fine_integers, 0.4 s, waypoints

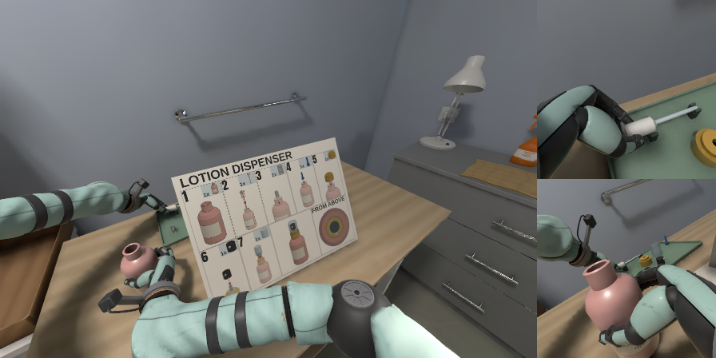R 461 347 63, 18 91 -36, 98 -19 1, 60, tips 13 4 104, 18 76 105, 4 76 105. L 687 438 31, 28 -56 -78, -74 -64 19, 7, tips 13 -25 104, 13 -52 104, 5 -37 56. Base. Camera 236 15 462, 83 12 -54, 13 -99 -3
46098,34709,6279,-16418,-13550,-11337,5956,1296,369,10448,1777,7559,10534,402,7612,10506,68688,43786,3057,24162,-10092,6957,728,1280,-2466,10364,1298,-5210,10432,546,-3698,5604,0,0,0

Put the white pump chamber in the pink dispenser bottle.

46074,34713,6275,-16414,-13555,-11342,4480,1674,5071,9052,1729,4299,9941,484,5906,10206,67920,43211,8195,24154,-11761,6925,0,1391,-3549,10056,1467,-4157,10129,546,-3747,5347,-4,1,1
